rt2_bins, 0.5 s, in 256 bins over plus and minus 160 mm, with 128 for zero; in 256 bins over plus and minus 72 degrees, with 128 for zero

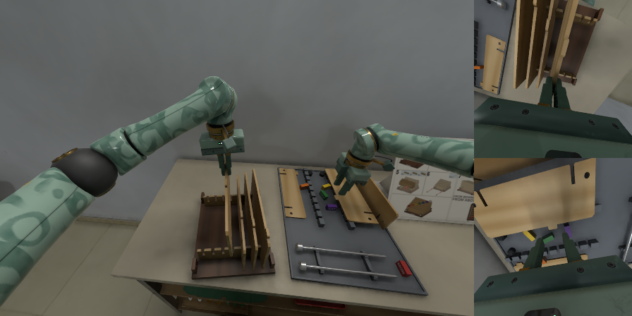R 573 -379 874, 1 2 -100, -100 9 0, 36. L 526 32 1004, -8 -6 -100, -6 100 -6, 5. Base. Head 0 39. Camera 170 -1 1340, 78 0 -63, 0 -100 0

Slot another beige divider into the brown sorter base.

0 128 128 128 128 128 128 171 127 120 103 133 128 128 254 128 128 128 128 128
